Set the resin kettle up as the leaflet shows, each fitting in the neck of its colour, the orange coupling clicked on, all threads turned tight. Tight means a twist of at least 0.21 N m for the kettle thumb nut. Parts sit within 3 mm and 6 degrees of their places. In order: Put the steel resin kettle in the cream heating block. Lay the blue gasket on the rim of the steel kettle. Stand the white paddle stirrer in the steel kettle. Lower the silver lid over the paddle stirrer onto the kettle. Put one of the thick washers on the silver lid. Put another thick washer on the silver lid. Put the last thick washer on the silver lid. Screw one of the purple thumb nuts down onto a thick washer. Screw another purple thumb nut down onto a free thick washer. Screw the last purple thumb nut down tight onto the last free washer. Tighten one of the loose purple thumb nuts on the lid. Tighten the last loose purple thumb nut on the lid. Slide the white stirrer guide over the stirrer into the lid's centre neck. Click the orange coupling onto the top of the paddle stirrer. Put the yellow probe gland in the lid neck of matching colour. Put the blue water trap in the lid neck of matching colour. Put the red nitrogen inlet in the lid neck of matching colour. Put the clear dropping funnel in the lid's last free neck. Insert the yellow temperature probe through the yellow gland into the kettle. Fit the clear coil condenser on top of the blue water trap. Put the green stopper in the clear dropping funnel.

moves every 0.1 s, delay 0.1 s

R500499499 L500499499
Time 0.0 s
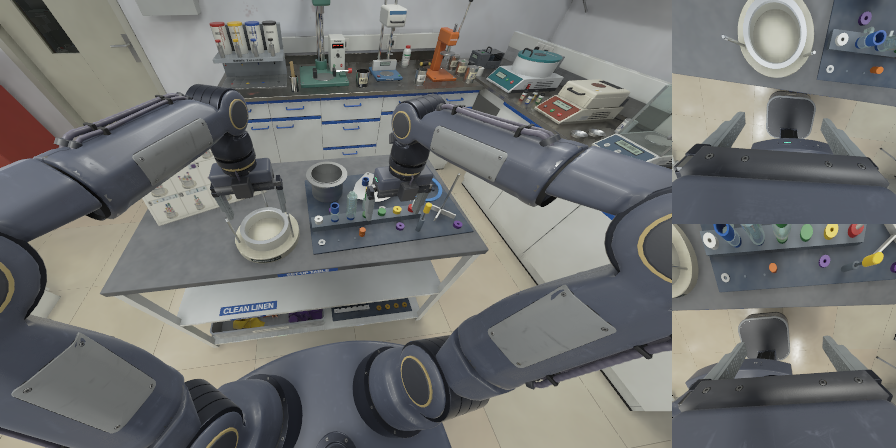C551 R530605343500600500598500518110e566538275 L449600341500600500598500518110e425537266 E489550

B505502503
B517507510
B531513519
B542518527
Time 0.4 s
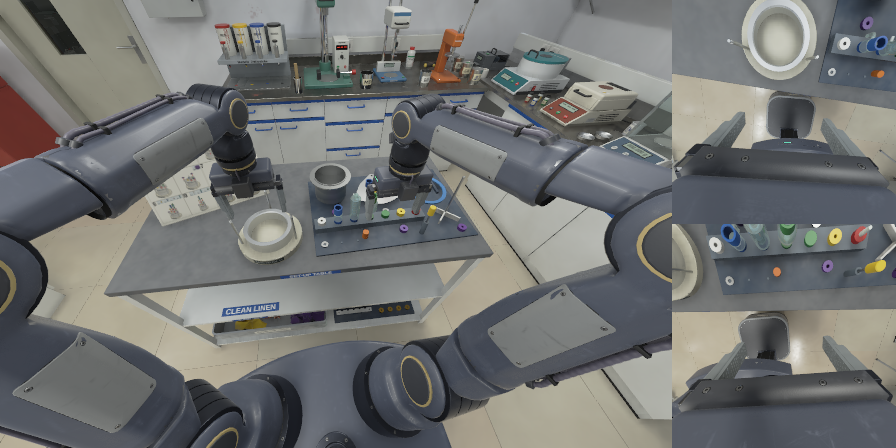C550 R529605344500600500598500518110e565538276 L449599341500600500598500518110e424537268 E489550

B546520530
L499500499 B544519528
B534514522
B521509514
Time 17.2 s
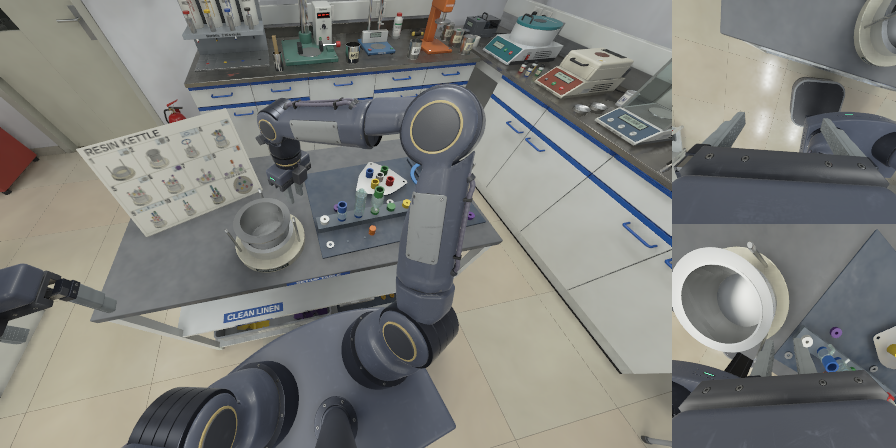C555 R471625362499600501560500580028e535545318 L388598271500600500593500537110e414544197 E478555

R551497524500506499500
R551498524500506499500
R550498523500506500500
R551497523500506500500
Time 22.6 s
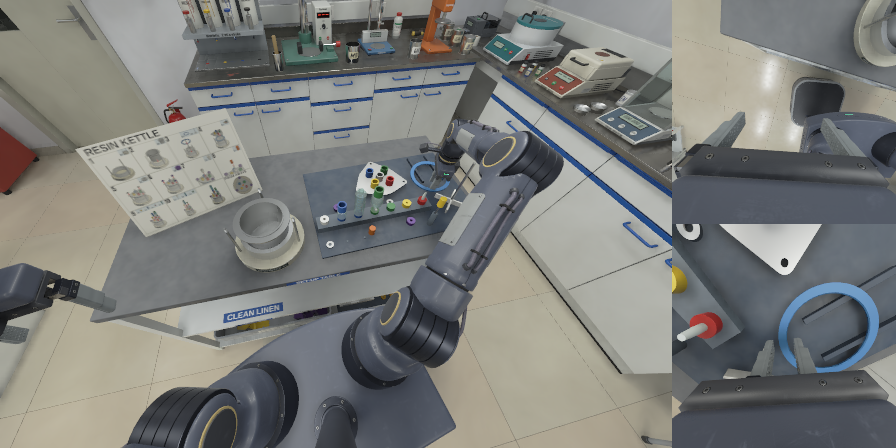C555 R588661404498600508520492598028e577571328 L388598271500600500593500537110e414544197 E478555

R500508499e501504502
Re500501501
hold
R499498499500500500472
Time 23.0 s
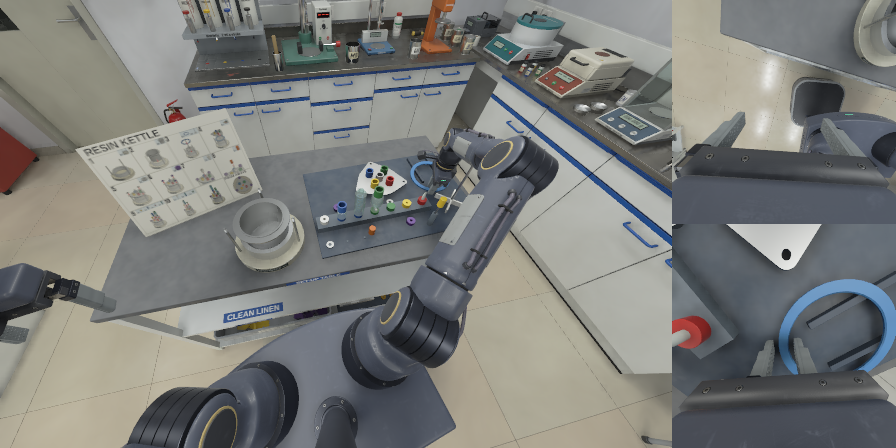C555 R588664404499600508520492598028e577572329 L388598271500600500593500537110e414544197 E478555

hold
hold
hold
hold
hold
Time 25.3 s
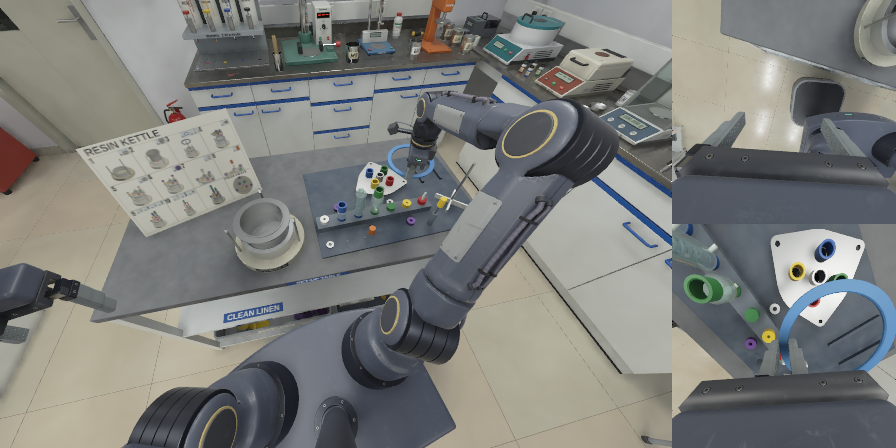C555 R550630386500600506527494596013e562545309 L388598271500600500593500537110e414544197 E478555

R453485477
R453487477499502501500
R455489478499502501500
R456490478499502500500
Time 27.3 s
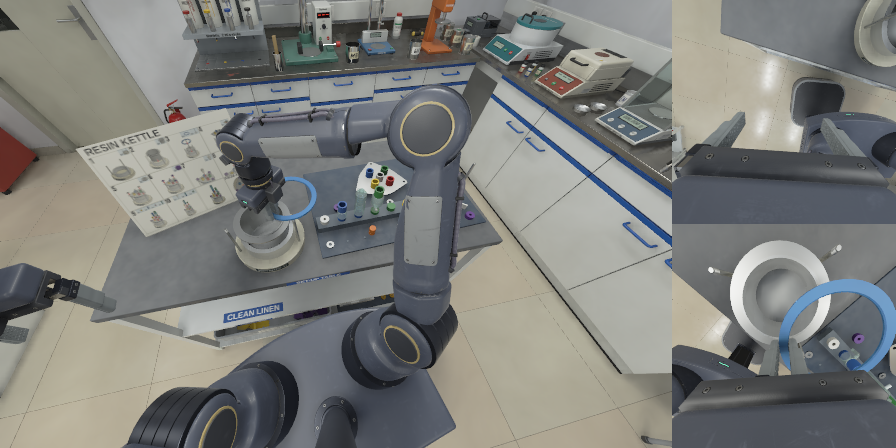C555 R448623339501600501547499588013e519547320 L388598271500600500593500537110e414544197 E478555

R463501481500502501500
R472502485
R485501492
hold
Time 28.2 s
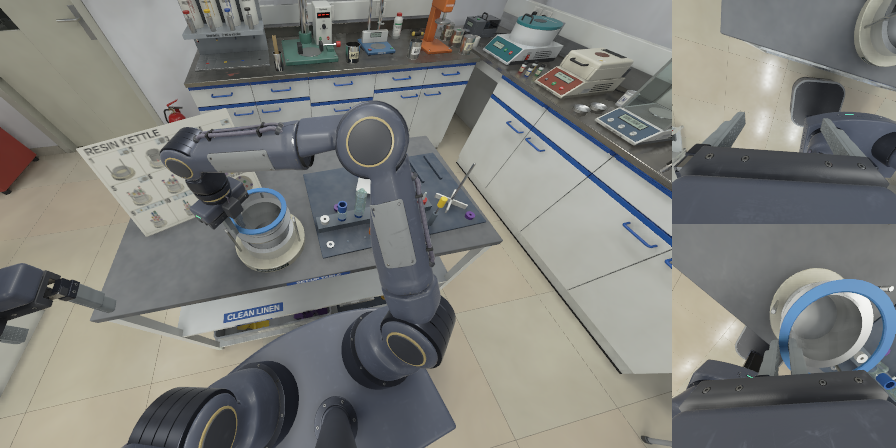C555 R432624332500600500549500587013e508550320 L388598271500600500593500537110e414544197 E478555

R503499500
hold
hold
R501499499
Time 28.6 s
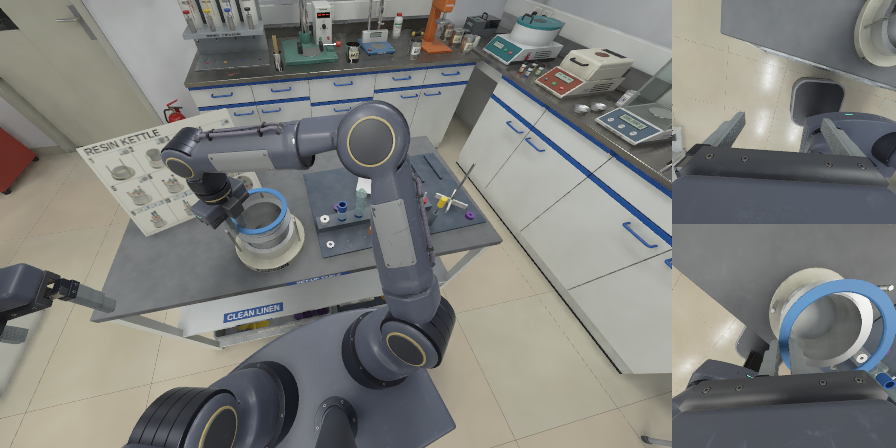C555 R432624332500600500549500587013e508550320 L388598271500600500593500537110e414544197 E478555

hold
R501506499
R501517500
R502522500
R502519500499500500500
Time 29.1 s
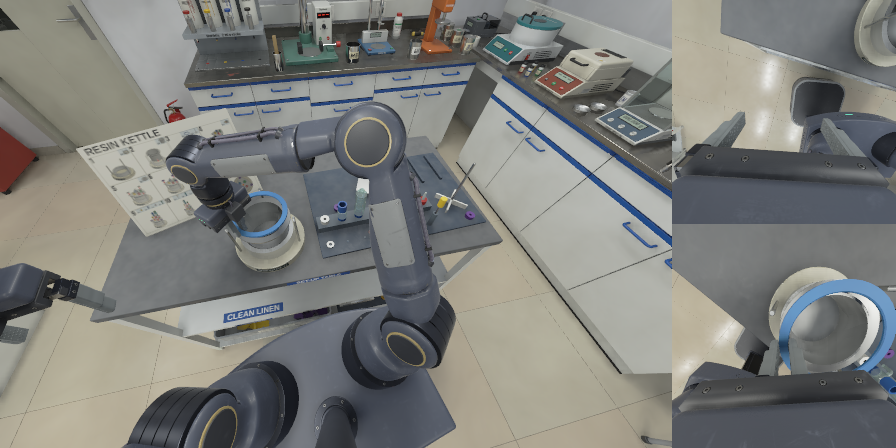C555 R432630332500600500549500587013e507551321 L388598271500600500593500537110e414544197 E478555

R502511500
hold
hold
R501499500
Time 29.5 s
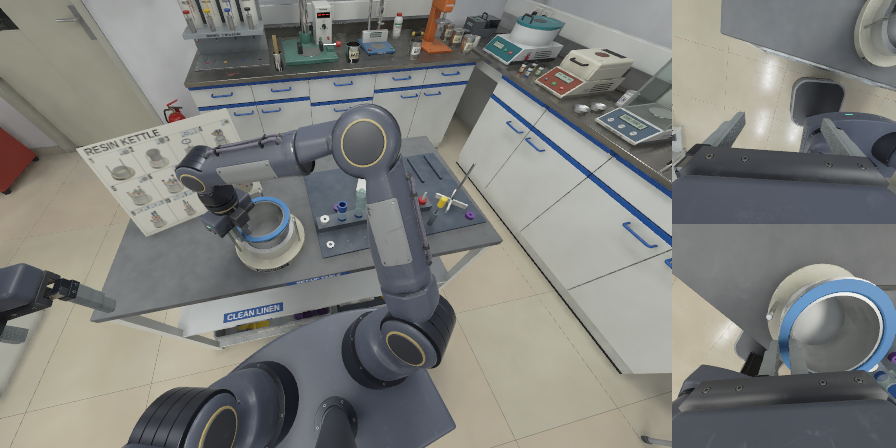C555 R432633332500600499549501587013e507552322 L388598271500600500593500537110e414544197 E478555

hold
R501500499500500500510
R501500499500500500509
hold
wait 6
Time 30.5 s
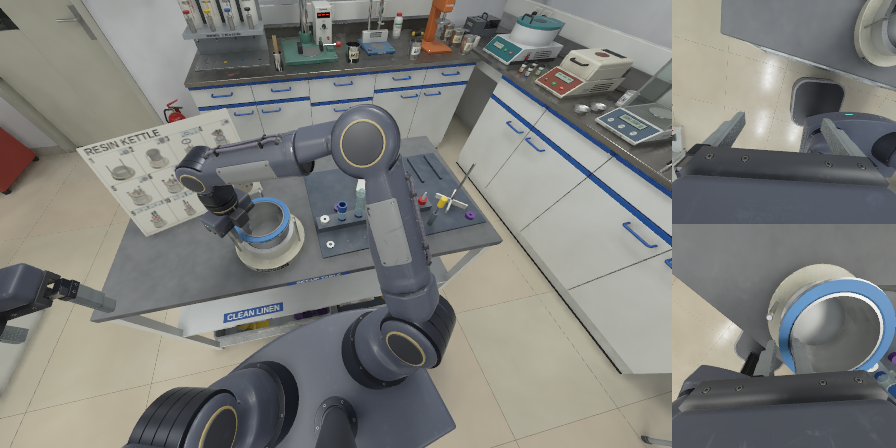C555 R432633332500600499549501587022e507552322 L388598271500600500593500537110e414544197 E478555

hold
R503486500
R506475501501501500508
R518476504
R531484509500502500500
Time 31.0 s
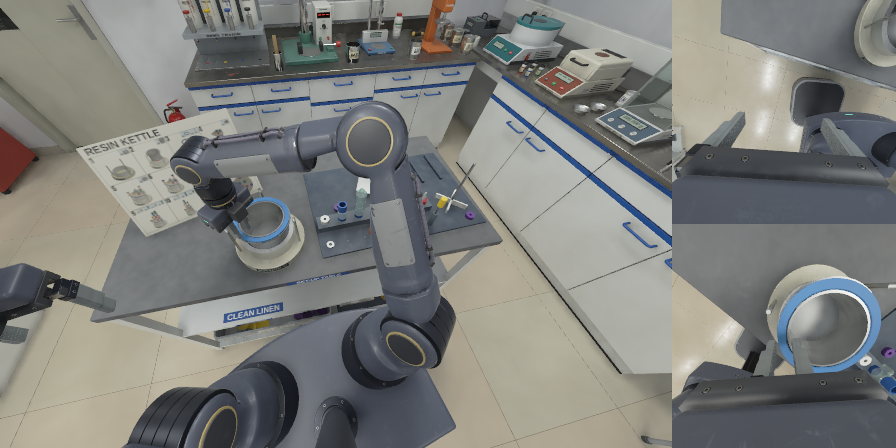C555 R435626333500600500550500587022e511550320 L388598271500600500593500537110e415544197 E478555

R544490514500503500500
R550493516500503500500
R552494516500503500500e543490495
R553495517500503500500
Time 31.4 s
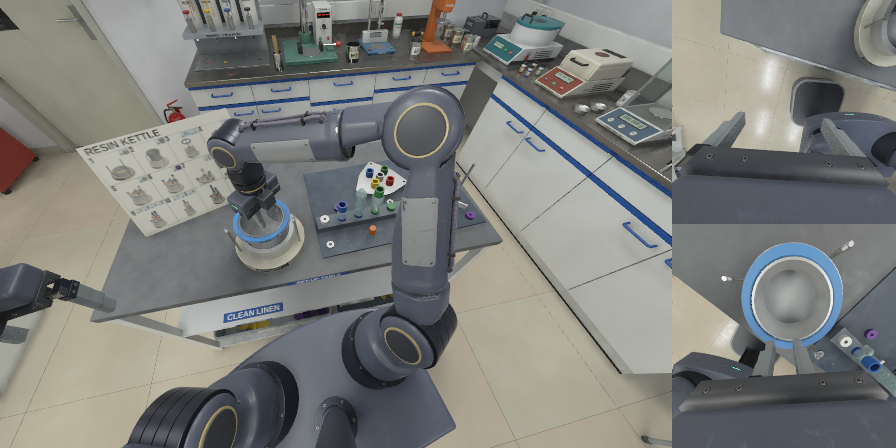C555 R455623339500600500554500584030e528544317 L388598271500600500593500537110e414544197 E478555

R553495517500503500500
R552495516500504499500
R552495516500504499500
R551495516500503500500
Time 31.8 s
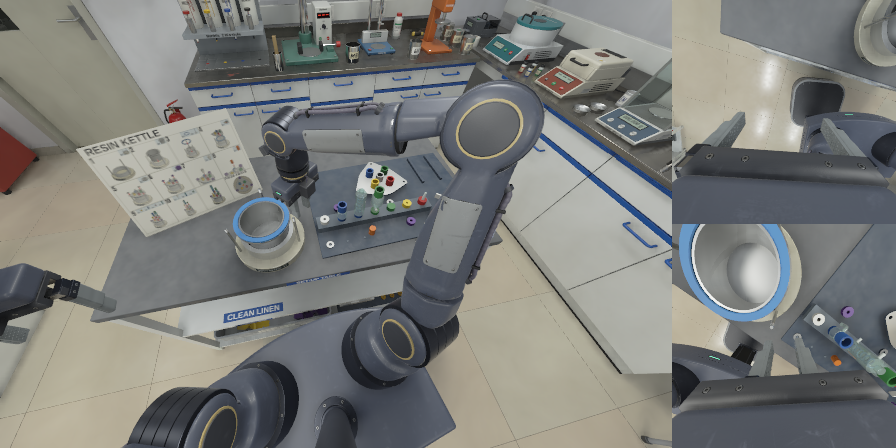C555 R477621346500600500558500581030e544541310 L388598271500600500593500537110e414544198 E478555

R553495517500503500500
R553495516500503499500
R551495515500503499500
R552494517500504500500
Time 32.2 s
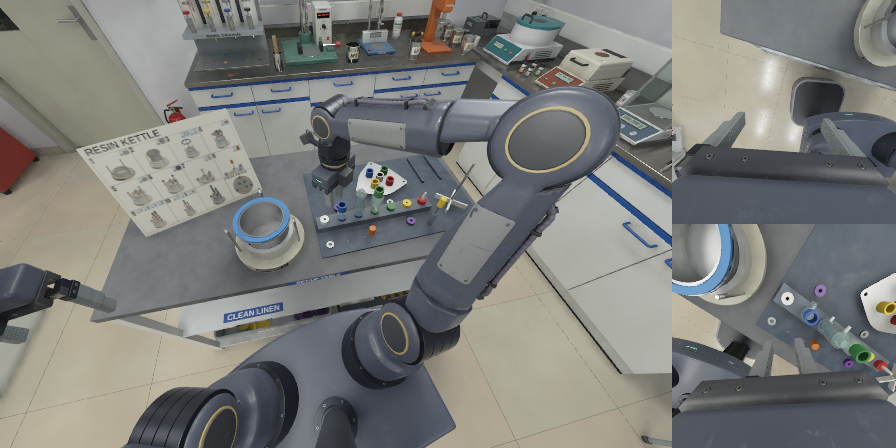C555 R500619354500600500562500579030e553539301 L388598271500600500593500537110e414544198 E478555

R552494517500504500500
R552495516500503499500
R551495516500503499500
R552495517500503500500
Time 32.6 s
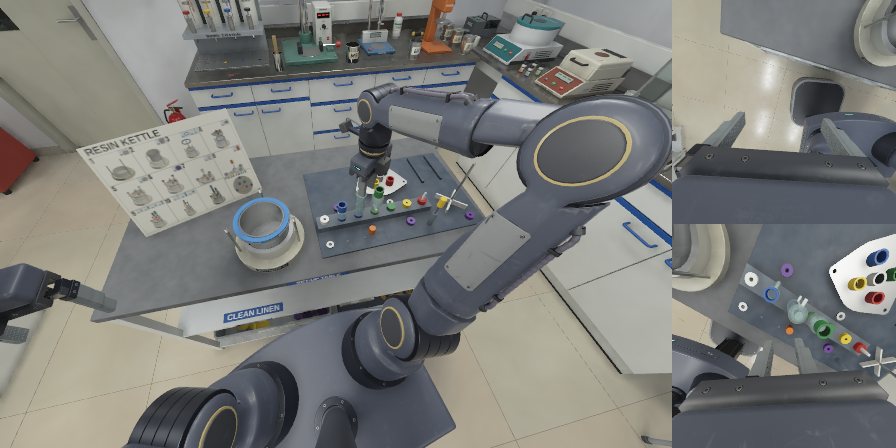C555 R522617361500600500566500575030e558538295 L388598271500600500593500537110e414544198 E478555

R551495516501503500500
R552496516501504499500
R551495516500504499500
R551495517500503500500
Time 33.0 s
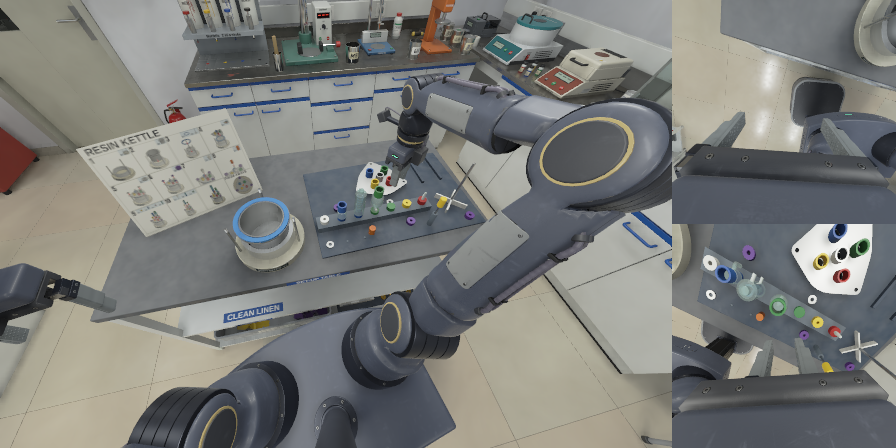C555 R544615368500600500569500572030e559538294 L388598271500600500593500537110e414544198 E478555

R552495517500503500500
R552495516500503499500
R552495516501503499500
R551496516501503500500
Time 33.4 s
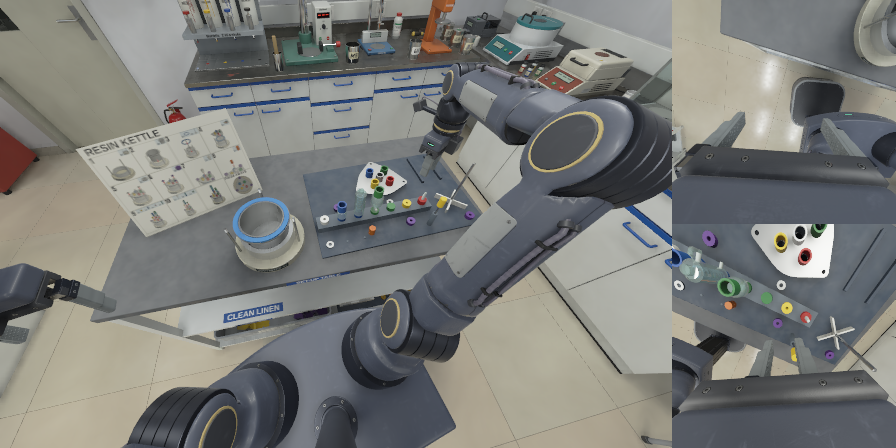C555 R566613375500600500572500569030e561540298 L388598271500600500593500537110e414544197 E478555

R552495517501504500500
R551495516500504499500
R550495516500503499500
R549495515501503500500
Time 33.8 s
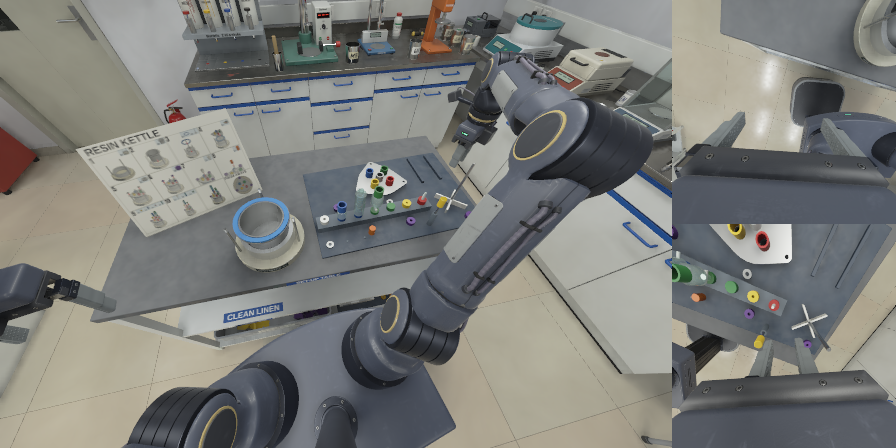C555 R589611382500600500576500565030e565546308 L388598271500600500593500537110e414544197 E478555

R543496513501503500500
R532497510
R517498505500501499500
R506499501
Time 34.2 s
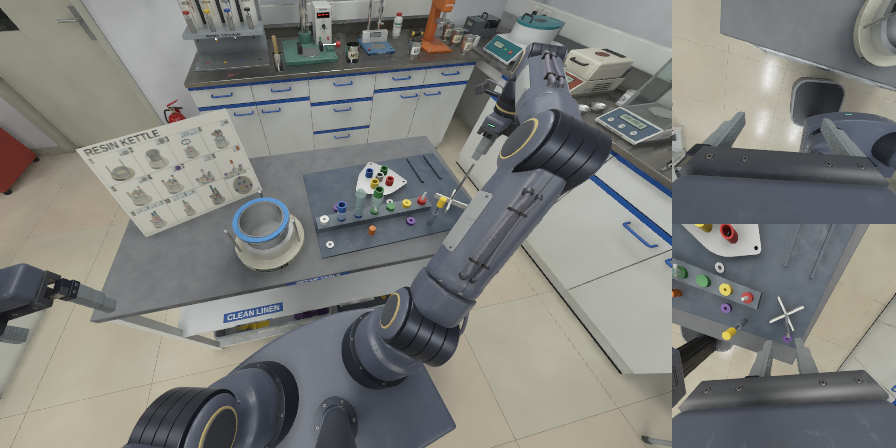C555 R603610387500600500578500563030e569554316 L388598271500600500593500537110e414544197 E478555

hold
hold
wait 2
R499498499
hold
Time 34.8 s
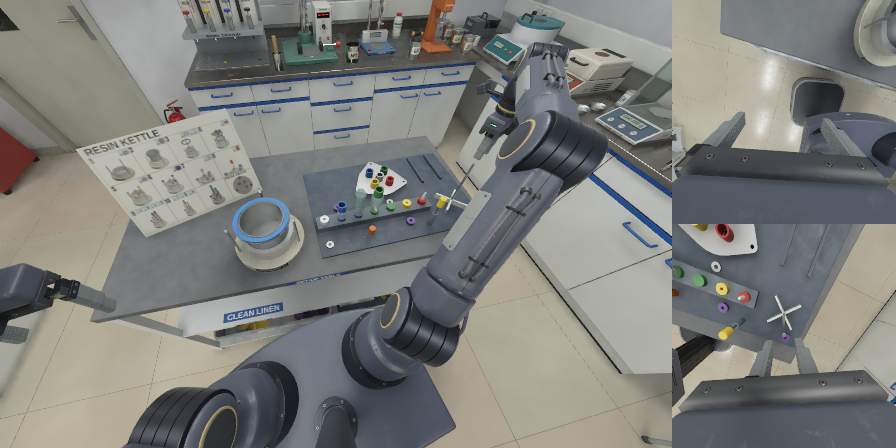C555 R603610387500600500578500563030e569554316 L388598271500600500593500537110e414544197 E478555

hold
R499499499
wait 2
R500510499
R500522500e505503500
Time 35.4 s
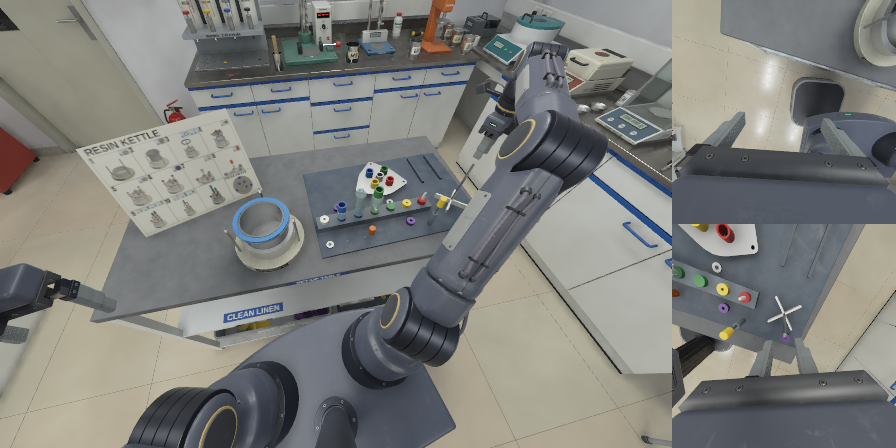C555 R603610387500600501578499563030e569554316 L388598271500600500593500537110e414544197 E478555

R500530500
R500532499
R499528499
R500522499
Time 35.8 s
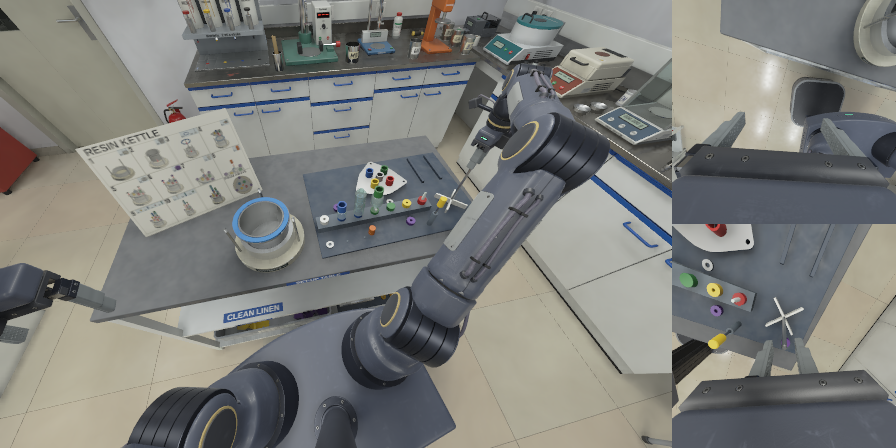C555 R603623387500600500578500563030e571555316 L388598271500600500593500537110e414544197 E478555

R500511499
hold
hold
R500498499500500500470
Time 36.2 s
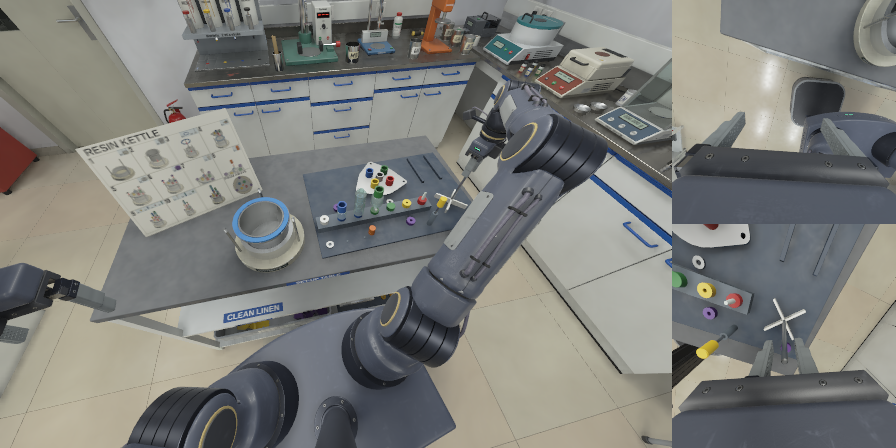C555 R603628387500600500578500563030e571555317 L388598271500600500593500537110e414544197 E478555

hold
hold
hold
hold
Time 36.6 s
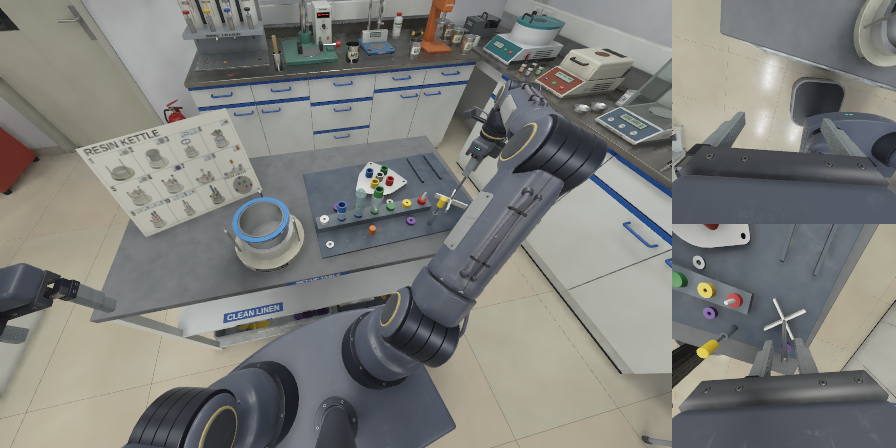C555 R603627388500600500578500563018e571555317 L388598271500600500593500537110e414544197 E478555

hold
hold
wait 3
R498485498
R494471497
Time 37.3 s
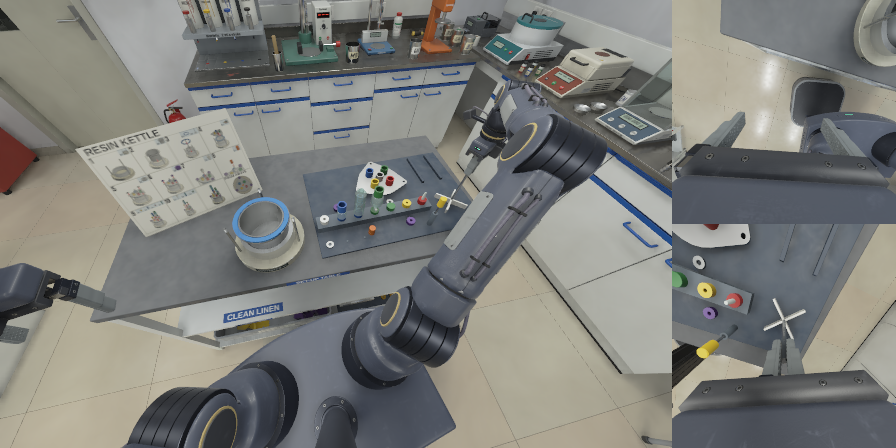C555 R603627387500600500578500563007e571555316 L388598271500600500593500537110e414544197 E478555

R481463494
R468463491
R459463489
R456466487
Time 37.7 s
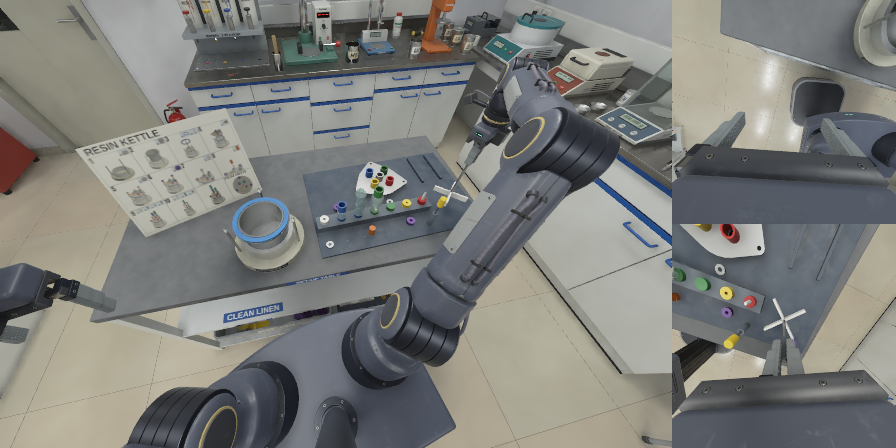C555 R593612385500600500578499563007e566548310 L388598271500600500593500537110e414544197 E478555

R454470487
R452473486
R451476486
R449478486500501501500
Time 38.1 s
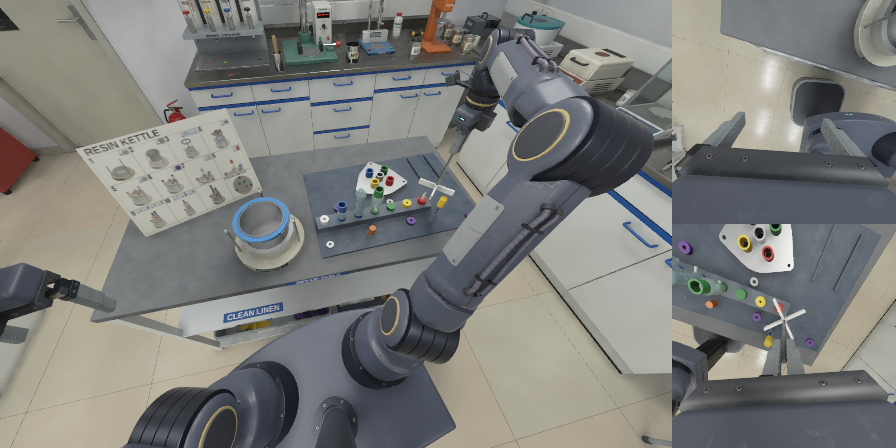C555 R573600380501600500578499562007e561541301 L388598271500600500593500537110e414544197 E478555

R450480487
R449480486
R449480486
R450481486
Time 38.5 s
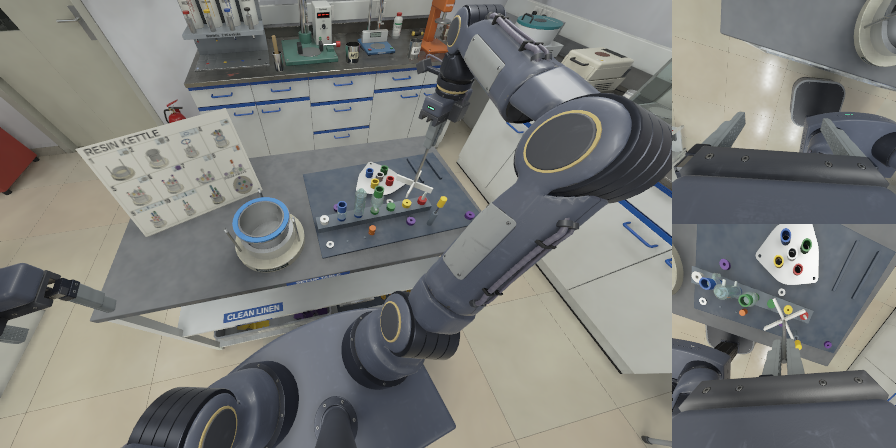C555 R551591375500600500579500562007e558539296 L388598271500600500593500537110e414544197 E478555

R448484486
R448488486
R447492485
R447495485
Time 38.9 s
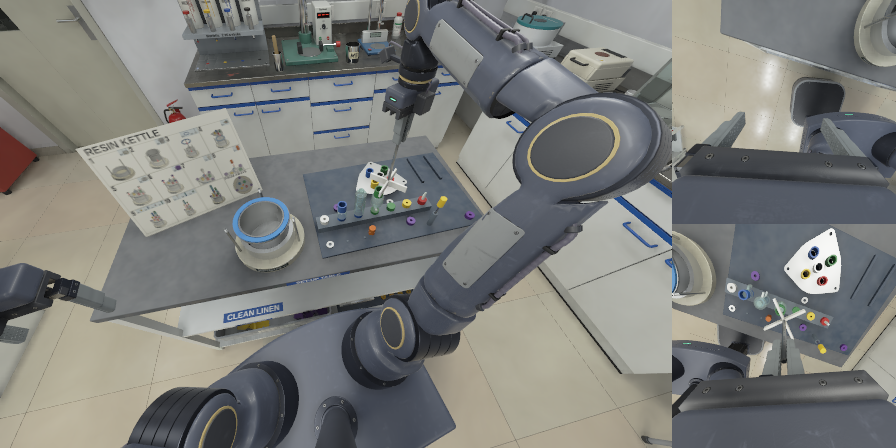C555 R528585369500600501579499562007e556538297 L388598271500600500593500537110e414544197 E478555

R447497485500501500500
R446499485
R447500486
R446500486
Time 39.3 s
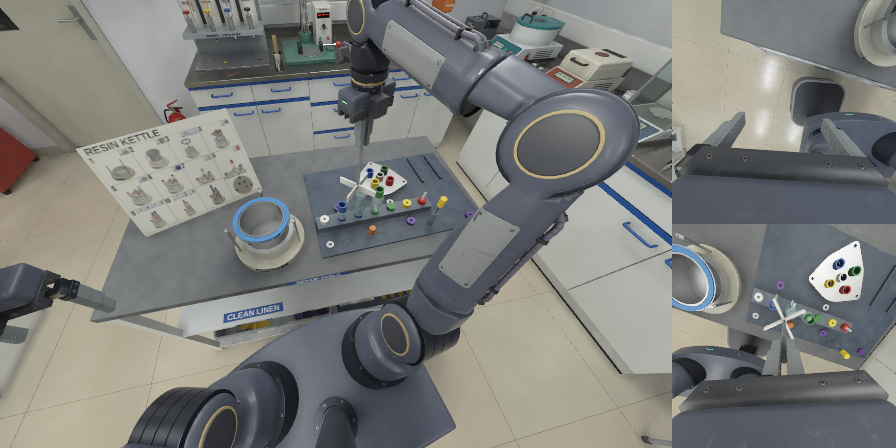C555 R505585363501600501579499561007e550538302 L388598271500600500593500537110e414544197 E478555

R447499486500500501500
R447499485
R446500485e473506519
R446500485
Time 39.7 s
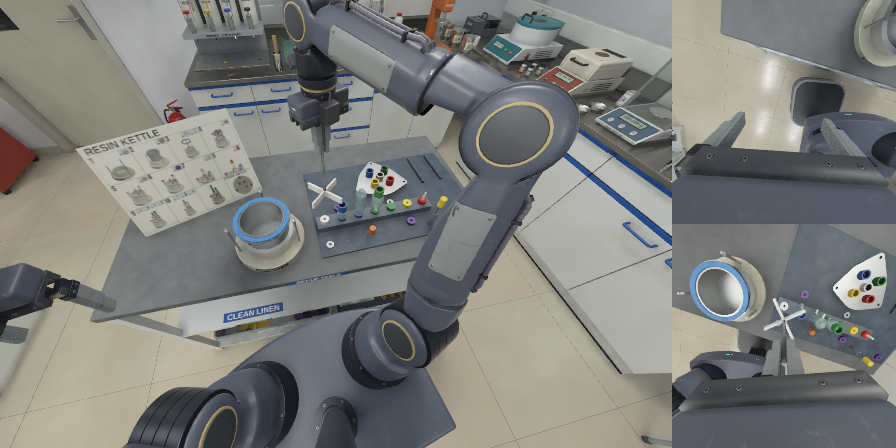C555 R481585358500600501579499561007e539540310 L388598271500600500593500537110e414544197 E478555

R448500485499501500500
R448500485
R449505486
R451509486501500501500
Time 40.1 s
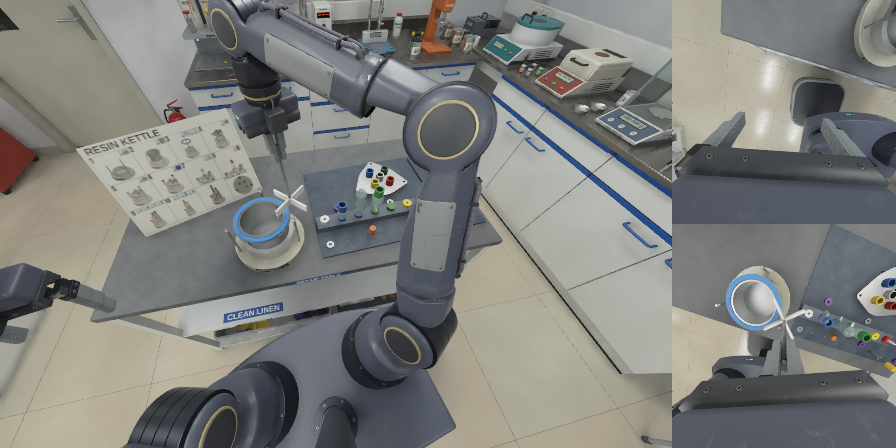C555 R458585352501600500580500560007e522544315 L388598271500600500593500537110e414544197 E478555

R459513488
R469513491
R485508496
R496503498
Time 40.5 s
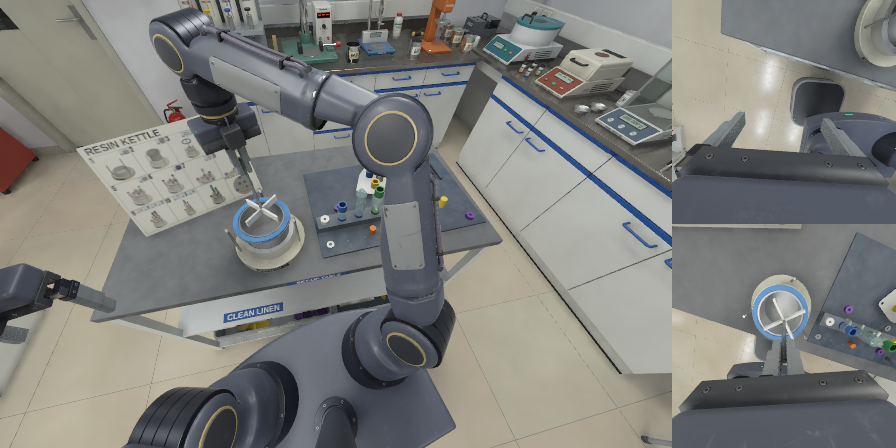C555 R441591348500600500580499560007e512547317 L388598271500600500593500537110e414544197 E478555

hold
hold
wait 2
R503499500
hold
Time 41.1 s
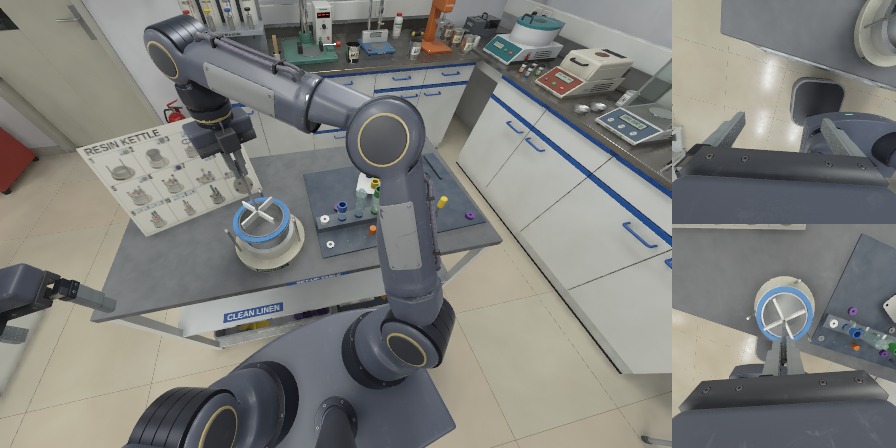C555 R441591347500600500580500560007e512547317 L388598271500600500593500537110e414544197 E478555

hold
R502499499
hold
hold
R502505500500501500500
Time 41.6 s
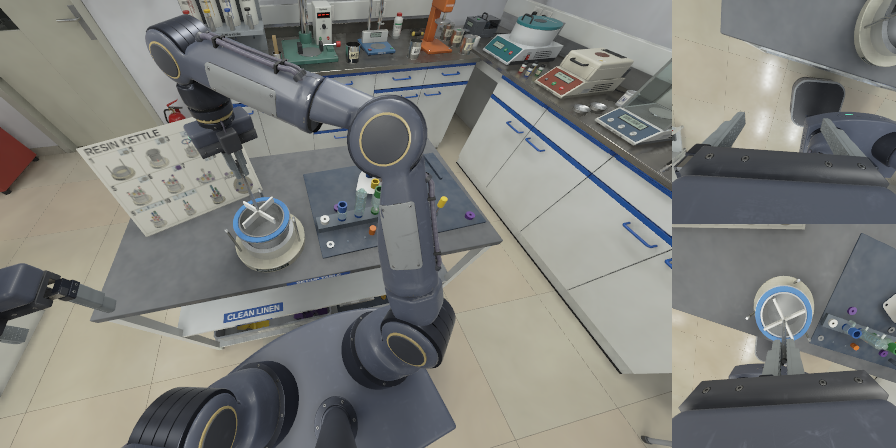C555 R441591348500600500580500560007e512547317 L388598271500600500593500537110e414544197 E478555

R502512500
R501513500
R501511499
R501506499
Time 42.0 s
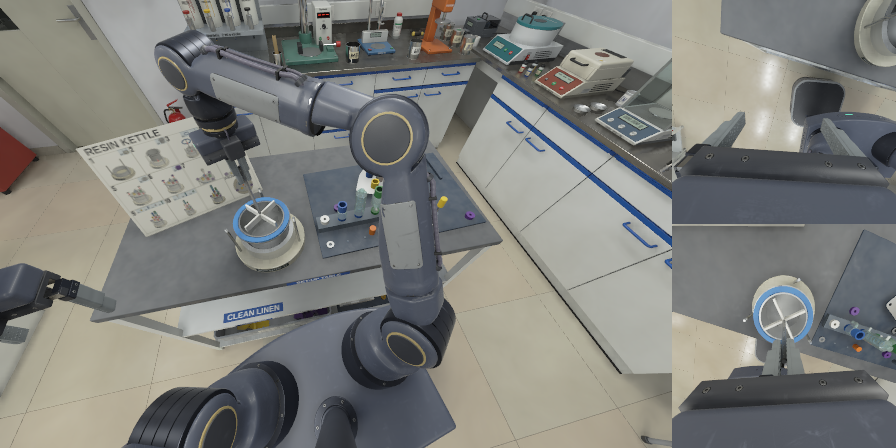C555 R441597348500600500580500559007e513547317 L388598271500600500593500537110e414544197 E478555

hold
R502499500500501501500
hold
R501499499500500500500
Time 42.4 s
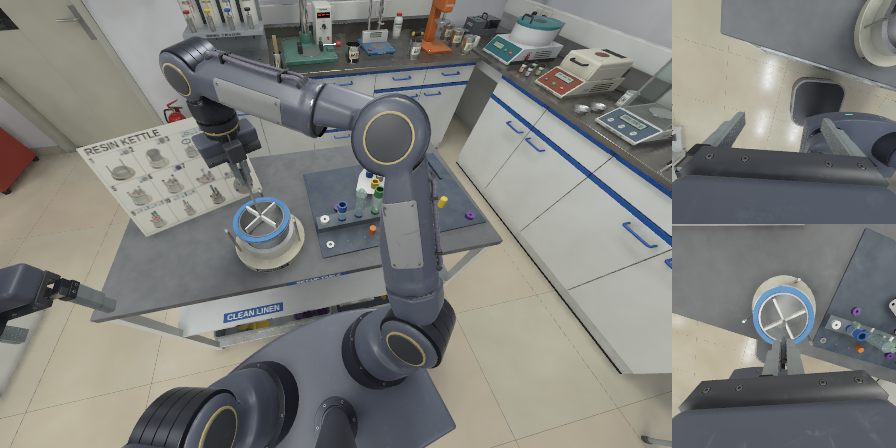C555 R442597348499600500581500559007e514547317 L388598271500600500593500537110e414544197 E478555

hold
R501500499
R501509500
R501520500
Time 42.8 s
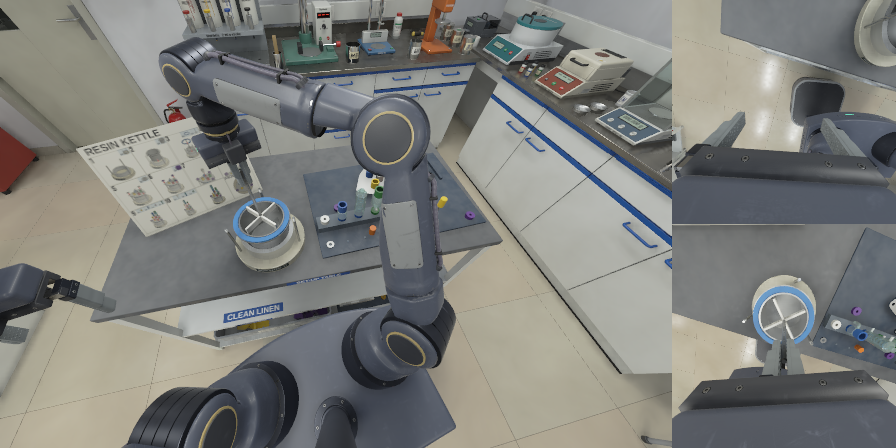C555 R441599348500600500581500559007e514547318 L388598271500600500593500537110e414544197 E478555

R502530499
R502534499
R501533499500499500500e501506509
R501529499
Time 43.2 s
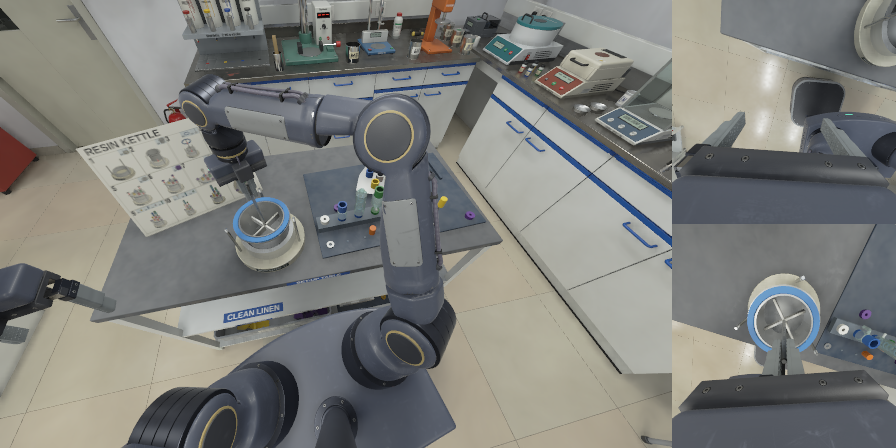C555 R441613348500600500580500559007e515548320 L388598271500600500593500537110e414544197 E478555

R501523499
R501515499
R501507499
hold
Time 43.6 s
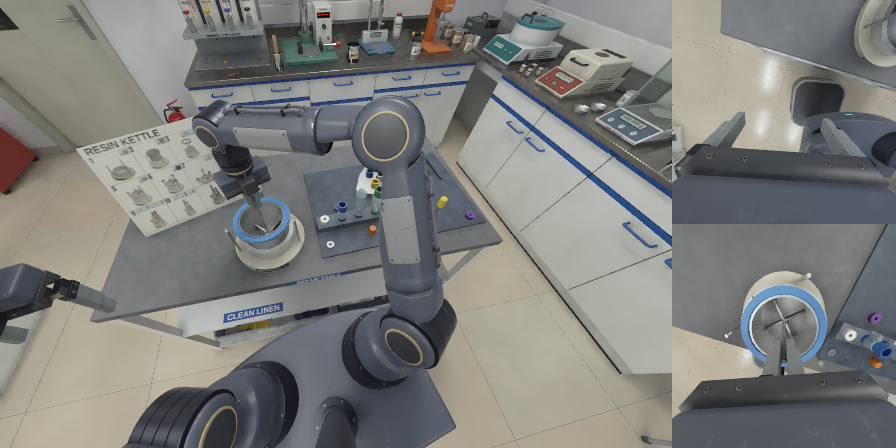C555 R441621348500600500580500560007e514550322 L388598271500600500593500537110e414544197 E478555

hold
R501500500500500500515
hold
hold
hold
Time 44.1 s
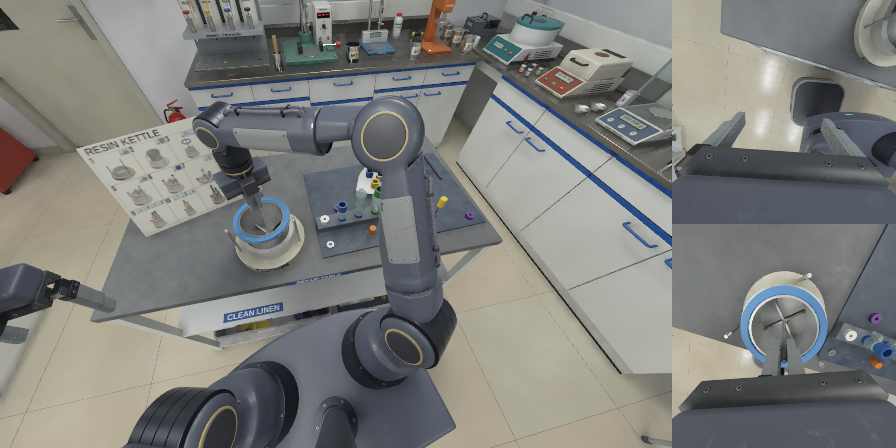C555 R441621348500600500580500560022e514550322 L388598271500600500593500537110e414544197 E478555

hold
hold
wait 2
R501485499
R502470499
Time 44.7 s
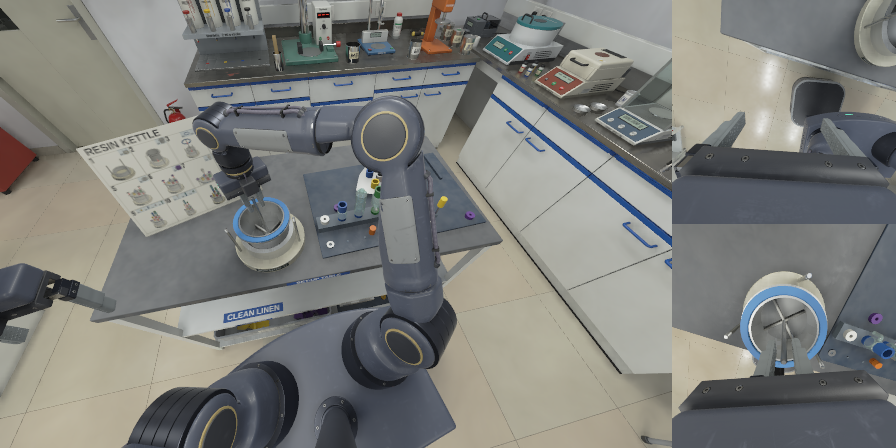C555 R441619348500600500580500560022e514549321 L388598271500600500593500537110e414544197 E478555

R503461500
R506463503500500500521
R515477509500502500500
R526494516500503500500
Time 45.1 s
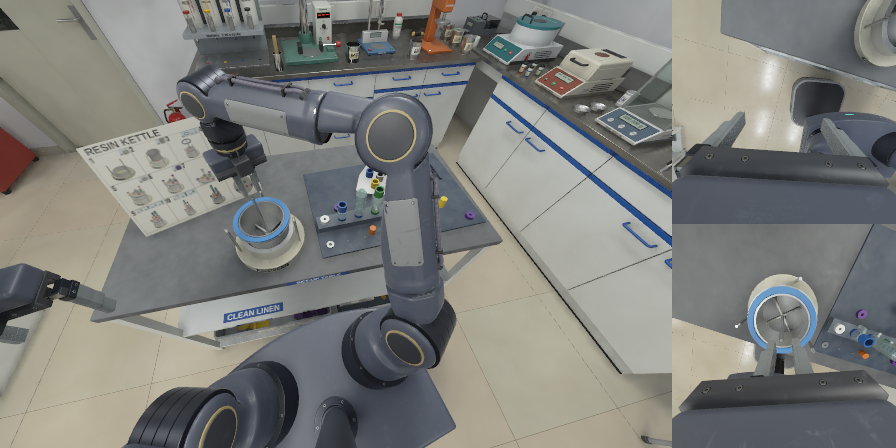C555 R444605350500600500581500559022e517547319 L388598271500600500593500537110e415544197 E478555

R536509524500504500500
R542515529500505500500
R545517530500506500500
R545518529500505500500
